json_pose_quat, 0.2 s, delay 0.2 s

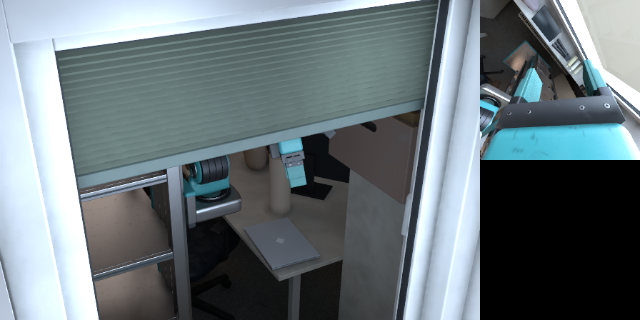R 259 -567 1516, 7 -29 -96, -41 -88 23, 72. Camera -396 -1608 2189, 39 80 -46, 90 -45 -2
{"arm": {"position": [0.259, -0.567, 1.516], "rotation": [0.135, 0.968, -0.201, 0.066], "gripper": 0.072}}

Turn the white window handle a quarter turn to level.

{"arm": {"position": [0.344, -0.589, 1.471], "rotation": [0.175, 0.924, -0.282, 0.189], "gripper": 0.058}}
